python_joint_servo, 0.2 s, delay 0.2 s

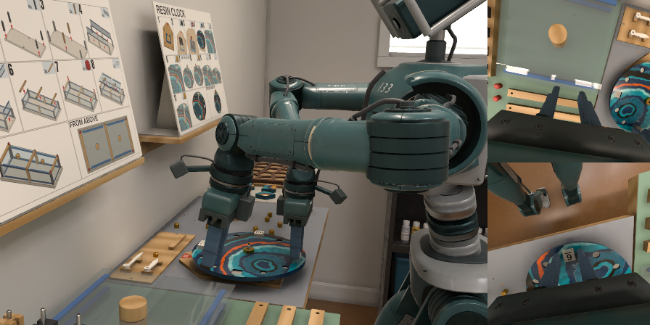R joints 91 -2 -108 108 -95 72 -69, 279 77 55, 1 0 -100, 1 100 0, 32. L joints 117 82 -121 126 -98 76 43, 383 347 141, 20 -1 -98, -1 -100 0, 35. Torso joints 441. Base. Camera 149 1116 482, 23 -95 -22, -97 -24 2
right.servo_j([1.591, -0.043, -1.891, 1.880, -1.660, 1.261, -1.200])
right.gripper.move(0.032)
left.servo_j([2.045, 1.438, -2.117, 2.193, -1.703, 1.319, 0.750])
left.gripper.move(0.035)
torso.move(0.441)
base.move(0.000, 0.000, 0.000)

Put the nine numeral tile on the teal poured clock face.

right.servo_j([1.670, 0.207, -1.870, 2.111, -1.632, 1.286, -1.149])
right.gripper.move(0.035)
left.servo_j([2.045, 1.437, -2.117, 2.193, -1.702, 1.320, 0.752])
